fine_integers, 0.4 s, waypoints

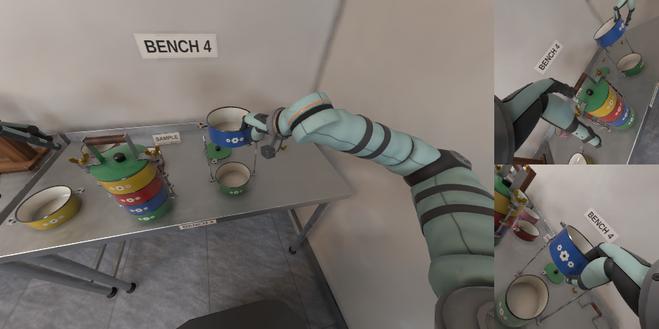R 513 -99 251, 31 18 -93, 84 41 36, 2, tips 12 31 105, 17 44 105, 4 46 105. L 409 289 322, 16 -8 -98, -89 42 -18, 81, tips 13 10 103, 18 -89 104, 3 -90 105. Base. Camera 158 -18 525, 68 -17 -71, -21 -98 3
51271,-9903,25130,15467,24920,4851,172,1205,3080,10452,1738,4430,10499,397,4594,10468,40881,28896,32160,-16230,25695,-2285,8060,1269,1031,10331,1782,-8904,10426,343,-8953,10525,0,0,0

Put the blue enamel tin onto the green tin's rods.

51220,-9917,22289,15369,25005,4851,0,1330,4130,10127,1720,4148,10399,345,4154,10253,40863,28892,32170,-16223,25685,-2287,8060,1269,1031,10332,1783,-8904,10426,343,-8953,10525,-13,-4,-1
